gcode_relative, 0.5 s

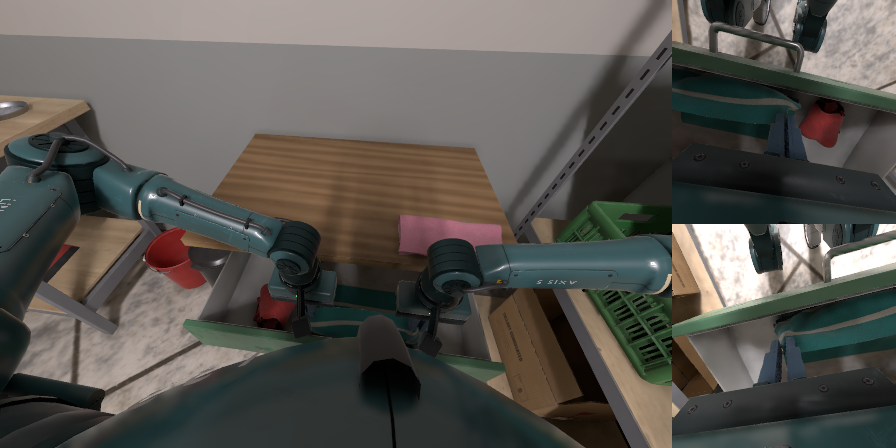R 322 -119 793, 1 -1 -100, 0 100 -1, 8. L 319 99 798, 1 -1 -100, -1 100 -1, 2. Base. Camera 108 12 1293, 67 10 -73, 15 -99 0

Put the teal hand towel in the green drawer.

T1 G91 G1 X43.8 Y-1.0 Z-29.1 A-0.1 B-6.1 C0.3 S0.0
T2 G91 G1 X43.6 Y-0.3 Z-28.5 A-0.2 B-6.0 C0.1 S0.1
